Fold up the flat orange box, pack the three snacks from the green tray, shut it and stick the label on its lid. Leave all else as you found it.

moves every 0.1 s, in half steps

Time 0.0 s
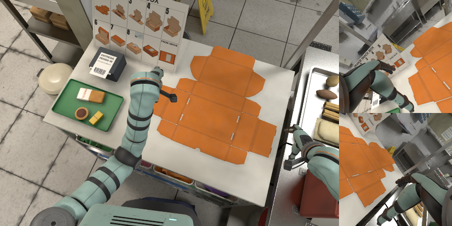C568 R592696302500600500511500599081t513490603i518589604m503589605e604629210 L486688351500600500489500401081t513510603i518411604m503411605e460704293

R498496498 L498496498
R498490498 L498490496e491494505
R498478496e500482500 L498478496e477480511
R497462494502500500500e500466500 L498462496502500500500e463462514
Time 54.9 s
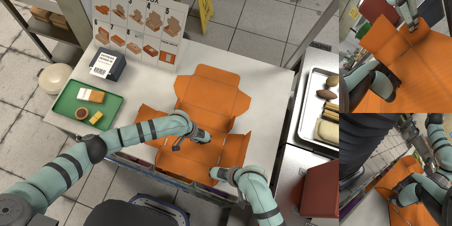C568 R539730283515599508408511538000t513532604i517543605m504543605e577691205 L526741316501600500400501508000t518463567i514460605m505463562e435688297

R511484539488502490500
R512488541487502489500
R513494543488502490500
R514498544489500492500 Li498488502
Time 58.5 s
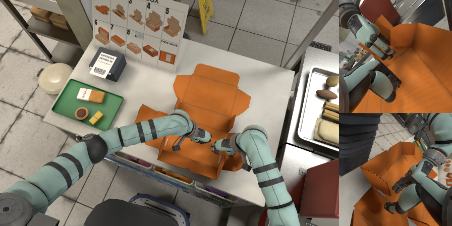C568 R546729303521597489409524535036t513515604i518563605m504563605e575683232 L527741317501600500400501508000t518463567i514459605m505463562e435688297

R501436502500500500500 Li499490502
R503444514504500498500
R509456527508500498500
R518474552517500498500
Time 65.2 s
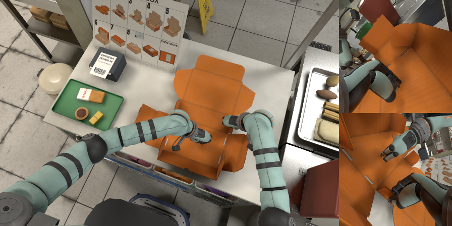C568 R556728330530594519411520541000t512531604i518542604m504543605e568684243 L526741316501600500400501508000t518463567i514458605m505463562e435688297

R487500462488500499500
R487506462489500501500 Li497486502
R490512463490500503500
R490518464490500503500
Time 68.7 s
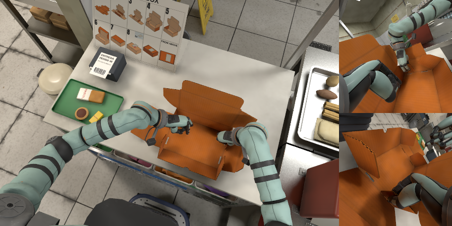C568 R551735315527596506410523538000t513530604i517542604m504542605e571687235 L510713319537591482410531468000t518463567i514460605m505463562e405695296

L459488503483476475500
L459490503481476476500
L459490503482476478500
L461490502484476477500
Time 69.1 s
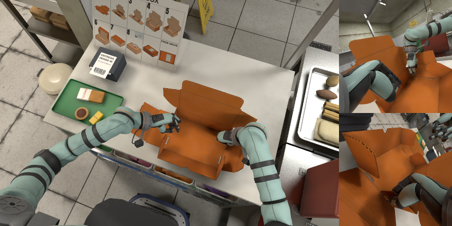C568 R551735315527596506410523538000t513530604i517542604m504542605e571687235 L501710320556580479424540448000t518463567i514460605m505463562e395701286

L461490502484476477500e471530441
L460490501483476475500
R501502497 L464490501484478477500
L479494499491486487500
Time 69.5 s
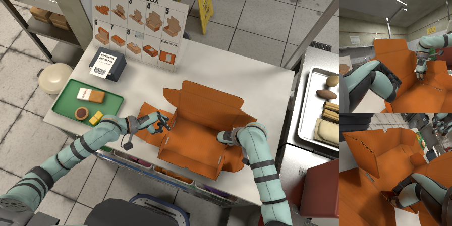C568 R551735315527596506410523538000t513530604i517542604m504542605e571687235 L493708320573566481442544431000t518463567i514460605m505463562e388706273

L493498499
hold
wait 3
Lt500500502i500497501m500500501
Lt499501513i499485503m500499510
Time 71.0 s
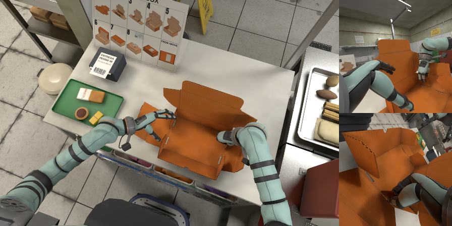C568 R550735315528596506410523538000t513530604i517542604m504542605e570687235 L492708321574564482445544429081t513509603i517411604m503412605e388707272

hold
hold
L504500503485496497500t500495501i500502500m500502500
L507504505471492492500t500490501i500507501m500507500
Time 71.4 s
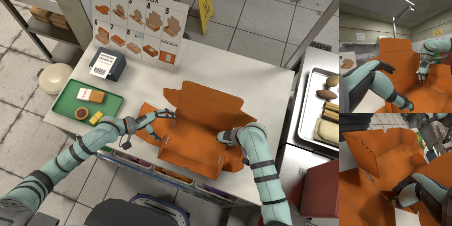C568 R550735315528596506410523538000t513530604i517542604m504542605e570687235 L493708321576562479447539425081t513508604i517413605m503412605e389707272

L507506505466490491500t499493501i500506501m500501500
L507506505466490491500t500486502i500508502m500504500
L507506505466490491500t500498500i500503500
L507506505466490491500i500503500m500505500
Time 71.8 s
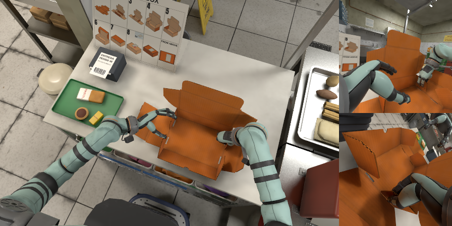C568 R550735315528596506410523538000t513530604i517542604m504542605e570687235 L494710322581550470454524414066t513497605i517420606m503416605e392709270

L507508505467490493500m500505500
L507506505467490493500t500488500i500507501m500505500
L507506505466490491500t499500500i500501500m500502500
L507508505466490491500
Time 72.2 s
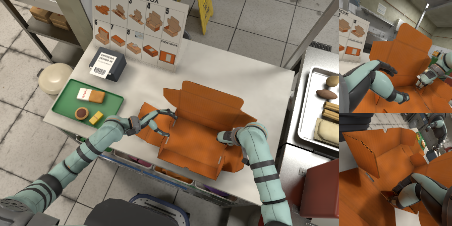C568 R550735315528596506410523538000t513530604i517542604m504542605e570687235 L496712324587534465462500407060t513495605i517424606m504421605e395710269

L507508505466490491500
L506506503467492493500t500503500
L506506503467492493500i500499500
L506508503469490492500e520508490
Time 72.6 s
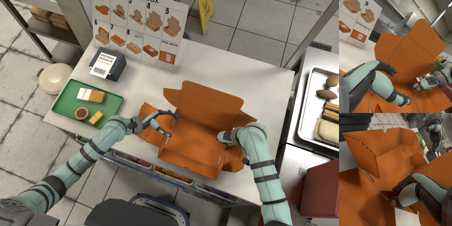C568 R550735315528596506410523538000t513530604i517542604m504542605e570687235 L498713325591521463467481408066t512500605i517422606m504421605e398711268

L504520503477492494500e516508487
L503528501487496498500e511504490
L502532499
L499530498
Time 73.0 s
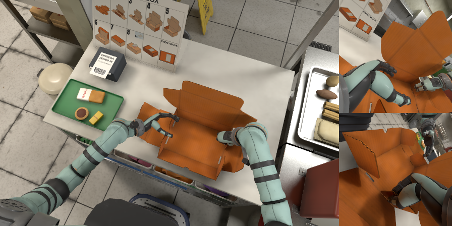C568 R551735315527596506410523538000t513530604i517542604m504542605e571687235 L499719325593514465470471409066t512500605i517421606m504421605e401712266

L499524498
L499518498
Rt502515494i500495498m499495498
L500508500m498496500
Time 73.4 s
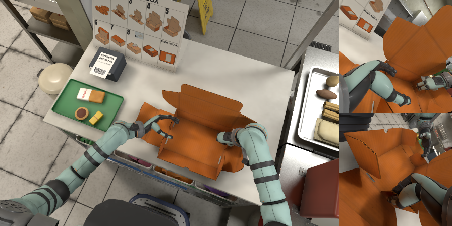C568 R551735315527596506410523538000t513531604i517542605m503542605e570687235 L498722325593514465470472409064t512500605i517421606m506425605e401712265

Lm496495500
hold
Rt502512496i500497498m501497499 Lm495493499
Rt501504499i500499500m500499500 Lm494493499
Rt500499500i500501500m500501500 Lm494492499
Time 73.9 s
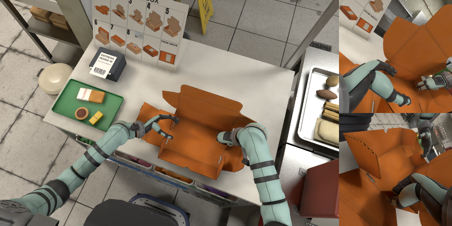C568 R551735315527596506410523538000t512530604i517543605m503543605e570687235 L499722325593515465470472409064t512500605i518422606m506425605e401712265

Rt500499500i500501500 Lm495491499
Rt500498500i500502500m500502500 Lm494491499
Rt500498500i500502500m500503500 Lm494491499
Rt500494500i500507500m500508500 L499506503m493491499
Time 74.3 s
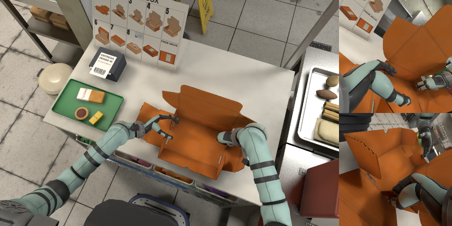C568 R551735315528596506410523538005t512528604i517545605m503546605e570687235 L499722325593515465470473409065t512500605i517422606m505423605e401712265

Rt500489500i500513500m500515500 Lm493491499
Rt501490500i500514500m500514500 Lm493492499
Rt501494500m501509500 Lm492492499
Rt500498500
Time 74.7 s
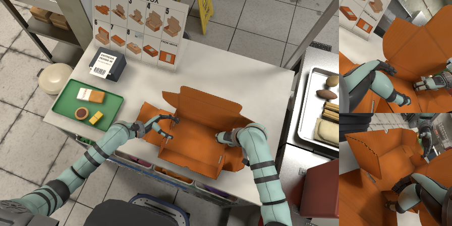C568 R551735315528596506410523538029t513518604i517559605m503560605e570687235 L499722325593515465470473408066t512500605i517422606m504422606e401712265

Lm492492498
R499494503
R498474501
R500452500
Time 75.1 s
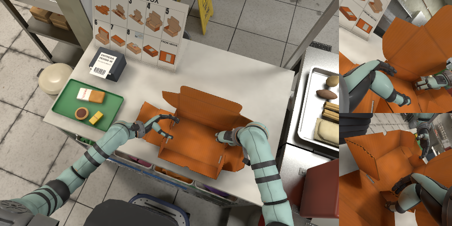C568 R551731315528596506410523538030t512517604i517560605m503561605e571686235 L499722325593515465470473408066t512500605i517422606m504421605e401712265

R501442502
R498440501498500501500
R495444491496500502500 Lm492493499
R491454478496502502500
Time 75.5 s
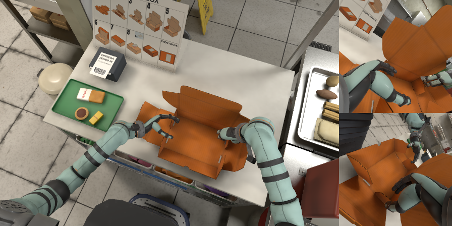C568 R550719313527596505411523538030t512517604i517560605m503561605e575681235 L499722325593515465470473408066t512500605i517422606m504420605e401712265

R483470455493502504500
R476484433488504504500
R475490425488504504500e522500455 Lm492494499
R476494429488504504500e518502457 Lm492495499
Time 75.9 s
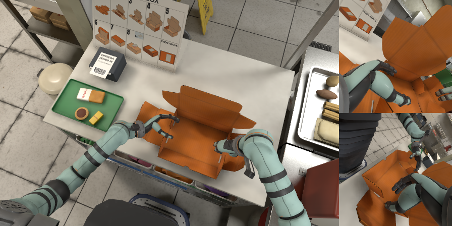C568 R545716298525597498411524539030t512517604i517560605m503561605e581679227 L499722325593515465470474408067t512500605i517422606m504420605e401712265

R485496458
R494498488495500503500
Lm492497499
hold
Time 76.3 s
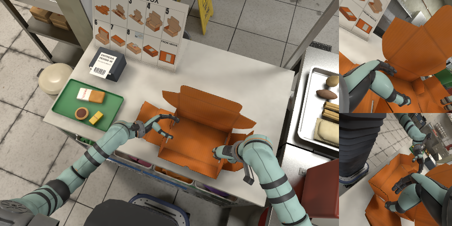C568 R544716295524597495411524539030t512517604i517560605m503561605e582679224 L499722325593515465470474408067t512500605i517422606m504420605e401712265

hold
Lm492497499
hold
R496498502
hold
Lm492497499
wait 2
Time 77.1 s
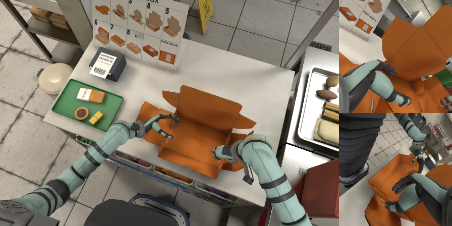C568 R544716295524597495411524539030t512517604i517560605m503561605e582679225 L499722325593515465470474408066t512500605i517422606m503421605e401712265

R500516504
R501534506
R501538506
R499538503
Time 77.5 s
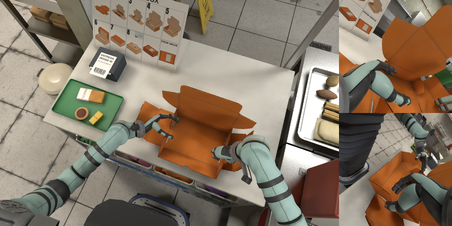C568 R544722296524597495411524539030t512517604i517560605m503561605e580682224 L499722325593515465470474408066t512500605i517422606m503421605e401712265

R498540501
R498536501
R498522501
hold
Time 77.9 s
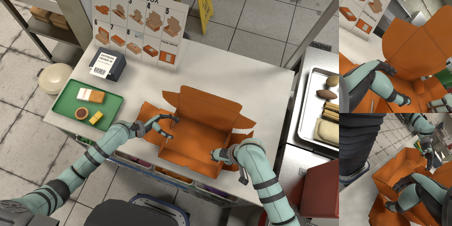C568 R544729296524597495411524539030t512517604i517560605m503561605e578686223 L499722325593515465470474408066t512500605i517422606m503421605e401712265

Lm493497500
hold
Rt500503500i500499500m500497500
Rt500505500i500497500m500495500
Rm500495500
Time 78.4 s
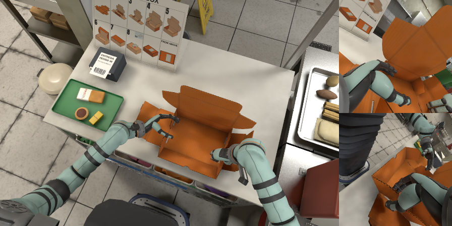C568 R544730296524597495411524539025t512521604i517558605m504557605e578686223 L499722325593515465470474408066t512500605i517422606m503421606e401712265

Rt500504500i500497500m500495500 Lm493498499
Rt500504500i500497500m500495500
Ri500497500m500495500
Rt500503500i500496500m500495500 Lm493497499
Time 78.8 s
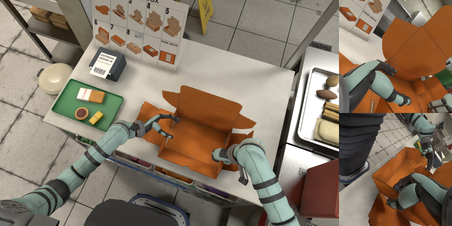C568 R544730296524597495411524539016t513525604i517555605m504551605e578686223 L499722325593515465470474408066t512500605i517422606m503422605e401712265

Rt500503500m500495500
Rt500504500i500496500m500495500
Rt500504500i500496500m500495500
Rt500504500i500496500m500495500
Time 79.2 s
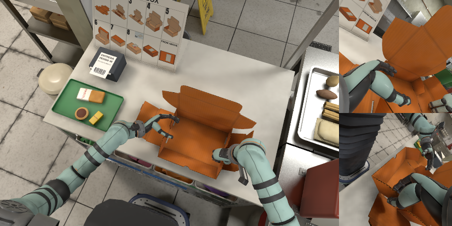C568 R544730296524597495411524539006t513529604i517550605m504545606e578686223 L499722325593515465470474408066t512500605i517422606m503422605e401712265

Rt500504500i500496500m500495499
Rt500504500i500496500 Lm493496499
Rt500499500i500496500m500500499
Ri500496501
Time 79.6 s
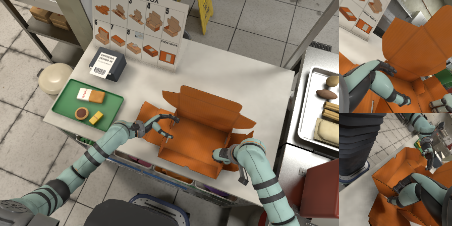C568 R544730296524597495411524539003t513529605i517546605m503544605e578686223 L499722325593515465470474408066t512500605i517422606m503422605e401712265

Ri500496500
Rt500508498i500498498m500497499
Rt501514496i500494496m500495498
Rt502518494i500493495m500495498
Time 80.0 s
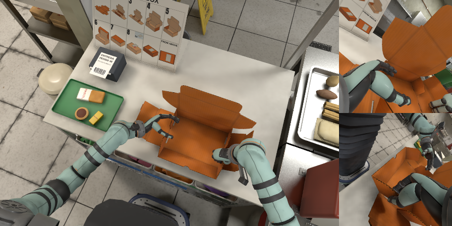C568 R544730296524597495411524539000t513532604i518544605m503543605e578686223 L499722325593515465470474408066t512500605i517422606m503422605e401712265

Rt502515495m501494498
Rm501494497
Lm494496500
Rm500493497
R501498502
R504504512496502500500
R508508523492502502500
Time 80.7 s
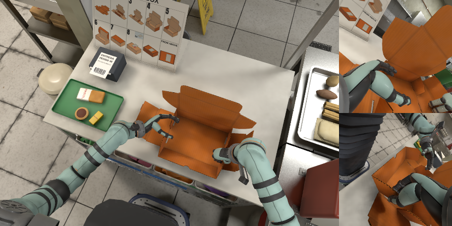C568 R544730297523597494411524539000t513532604i518544604m503544605e577686224 L499722325593515465470474408066t512500605i517422606m504421606e401712265

R508512525490500503500
R508514525490500503500
R508516523490500503500i499494498m501493496
R507518521490500503500 Lm493498499
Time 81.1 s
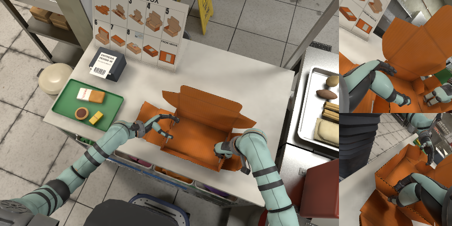C568 R546733301520597486410524537000t513532604i518543604m503544606e575685231 L499722325593515465470474408066t512500605i517422606m504421606e401712265

R507522521490500503500
R507522517493500504500
R503512510496500502500
R502504504
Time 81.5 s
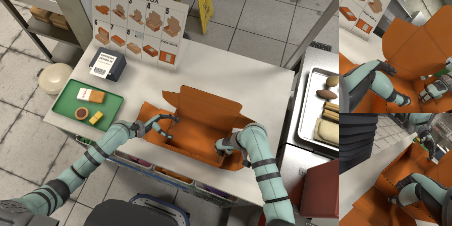C568 R547737304518596480410524535000t514532604i518543604m504543605e572685236 L499722325593515465470474408066t512500605i517422606m503421605e401712265

hold
Ri499496498m500492495
L497510499496500500500
L496514500506502495500
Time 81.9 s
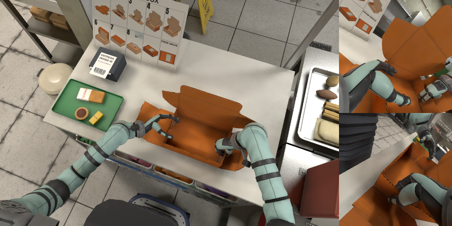C568 R547737304518596480410524535000t514532604i518543604m504543605e572685236 L499722325593515465470474408066t512500605i517422606m503421605e401712265

L496520500518504491500
L496522500524504490500
L496524502524504490500m494497499e512504489
L496524502524506490500e513502495
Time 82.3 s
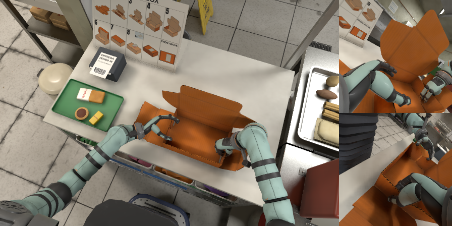C568 R547737304518596480410524535000t514532604i518543604m504543605e572685236 L498725325593514465465496406066t512500605i517422606m503422605e403713263

L495522503522504491500e514502497
L497516504512502494500e511502499
Le504500500
Rt500515494i499497499 Lt494501499
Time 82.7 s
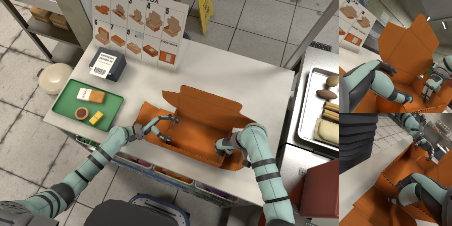C568 R547737304518596481410524535000t514532604i518543604m504543605e572685236 L498726324593514465463509407065t518499605i517422606m503422605e405714262

Lt493501499
R499500503t500511496i500498500m500494497 Lt492501499
Rt500504499i500499500m500498499 Lt491502500
R499494503t500499500i501500500m500501500 Lt490502500m495496500
R499470503t500499500i500501499 Lt489502499
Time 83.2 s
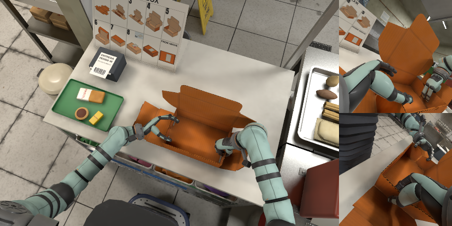C568 R547736304518596480410524535001t513530605i518544605m504544605e572685236 L498726325593514465464509407067t517501605i517422606m503421605e405714262

R499444503t500498500i500502500m500501500 Lt488501499
R501434502t500498500i500502500m500502500 Lt494494500i500503500m499502500
R501434502t500495500i500506501m500507500 Lt496484501i500509501m500506500
R501438497501504502500t500491500i500511501m500513500e518480495 Lt497476499i500514500m500509499
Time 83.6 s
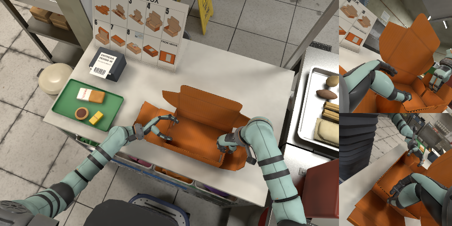C568 R547724304518596481410524536007t513528605i518547605m504547605e576679237 L498726325593514465464508407059t518496605i517425606m505423605e404713262

R502446490505508506500 Lt496484499i500509500m499505500
R501462477511516512500t500495500i500507500 Lt495497499i500501499m498501500
R502476465517522516500 Lt495507500i500495500m497498500
R504482460518524518500m499501500 Lt495510500i500493500m497497500
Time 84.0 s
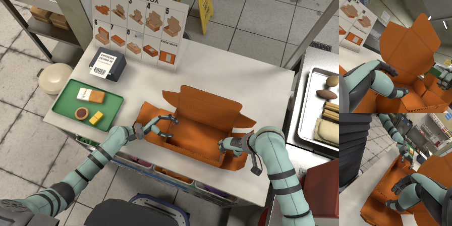C568 R548715299507599490414511549025t513521605i518557605m504558605e581679227 L498727325593514465464508407044t518485605i517430606m506426605e405714262

R503482458519526519500 Lt495510500i500494500m497497500
R504484460521526518500 Lt494509500i500495500m497497500
R504484460520526517500 Lt494508500
R502484461518526518500 Li500497500
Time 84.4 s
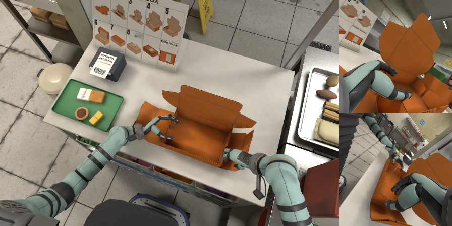C568 R548711291495600503423494564025t513520605i518558605m503558605e583683208 L498727325593514465463508407056t519493605i517425606m506424605e405713263

R502486461519526519500e481528413 Lt493505499
R506488463521526518500e471532414 Lm497498500
R507492467522526516500e463532416 Lt493504499
R517500476522528511500e456532424
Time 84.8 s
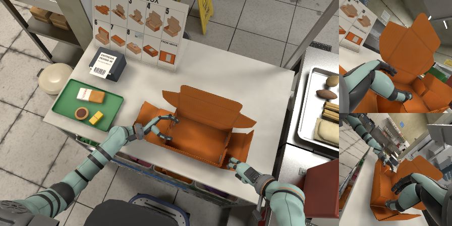C568 R550709283484596523442471576025t513520605i518558605m503558605e578689189 L498726325592514465463508407060t520496605i518423606m506423605e404713263

R525510483522528507500e447536433 Lt493503500
R527514486521530505500
R528514488522530507500
R528516488522530507500
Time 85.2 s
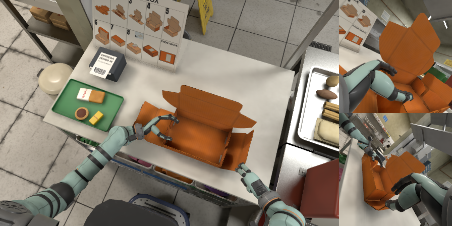C568 R556711280486590542461456581025t513520605i518558605m503558605e566697175 L498726325592514465463508407062t520497605i518423606m506423605e404713263

R529516487521530505500 Li500499500
R528514485522530504500
R527514486522530504500
R528514488521530505500e420528481
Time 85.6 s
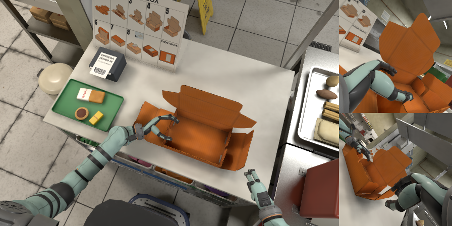C568 R563714277494581559482441579025t513520605i518558605m503558605e550703167 L498726325592514465463508407062t520497605i518422606m506423605e404713263

R528516488521530505500
R526516489521530505500
R526514489521530505500
R528514488521530505500
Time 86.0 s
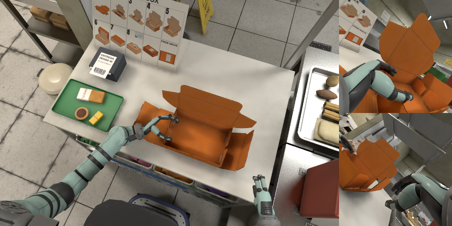C568 R568717274503571570499430571025t513520605i518558605m503558605e534707165 L498726325592514465463508407062t520497605i518422606m506423605e404713263

R527512491521528505500
R516508496513518502500e466506504
hold
hold
